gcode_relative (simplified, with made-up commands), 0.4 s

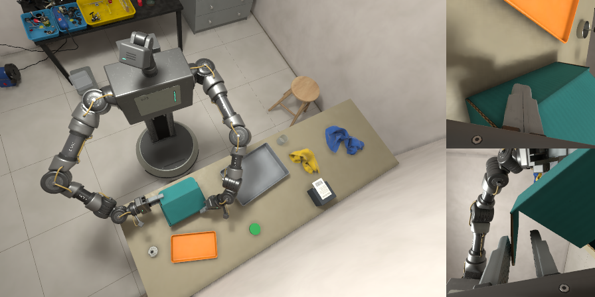R 539 -159 176, 1 100 2, 28 1 -96, 26. L 680 11 66, 4 -69 -72, -23 -71 67, 0. Base. Camera 741 -94 1367, -25 26 -93, 42 90 14

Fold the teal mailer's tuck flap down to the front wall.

T1 G91 G1 X-0.8 Y-23.3 Z20.7 A-2.9 B13.8 C-1.0 S26.2
T2 G91 G1 X0.0 Y0.0 Z0.0 A0.0 B0.0 C0.0 S4.4
